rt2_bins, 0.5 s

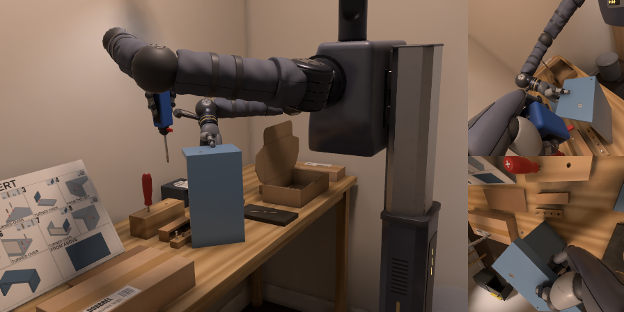R 456 76 270, -79 61 1, 9 12 -99, 9, tips 17 35 123, 22 60 125, 5 58 125, -13 56 121, -27 56 109. L 512 225 410, -1 -9 -100, 2 100 -9, 36, tips 14 -19 124, 24 -70 125, 7 -70 125, -10 -43 56, -22 -42 51. Base. Camera -384 1145 569, 56 -79 -23, -82 -57 -4

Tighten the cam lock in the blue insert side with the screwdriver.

0 128 128 128 128 128 128 255 128 128 128 128 128 128 128 128 128 128 128 128 128 128 128 81 71 182 148 130 139 199 130 128 127 128 128 128 128 128 128 128 128 128 128 128 128 128 128 128
